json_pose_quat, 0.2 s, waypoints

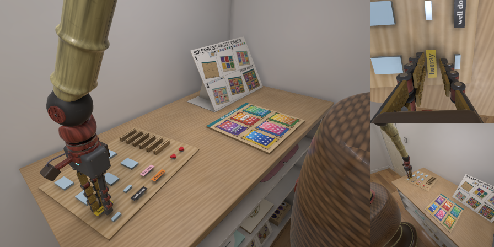R 570 295 32, 1 0 -100, -99 -15 -1, 25. Base. Camera 118 435 489, 61 -62 -49, -73 -68 -5
{"arm": {"position": [0.570, 0.295, 0.032], "rotation": [0.001, -0.759, 0.651, -0.002], "gripper": 0.025}, "base": [0.000, 0.000, 0.000]}

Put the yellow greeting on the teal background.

{"arm": {"position": [0.570, 0.294, 0.032], "rotation": [0.003, -0.762, 0.647, -0.003], "gripper": 0.013}}
